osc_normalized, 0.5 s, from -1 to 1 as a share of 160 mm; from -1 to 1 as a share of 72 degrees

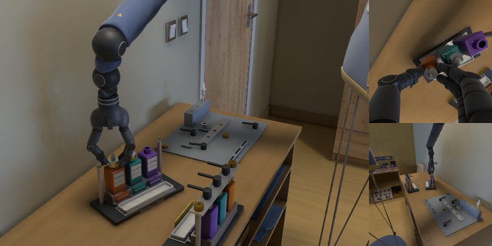R 861 -87 162, -1 -1 -100, -99 -12 1, 30, tips 0 -27 177, 15 25 178, -15 26 179. Base. Camera 705 1090 841, -5 -90 -43, -100 5 1

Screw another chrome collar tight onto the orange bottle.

[0.001, 0.005, -0.002, 0.002, -0.003, -0.044, 0.89, 0.000, 0.014, 0.001, 0.000, -0.050, 0.001, 0.000, -0.053, 0.000, 0.000, 0.000, 0.000]
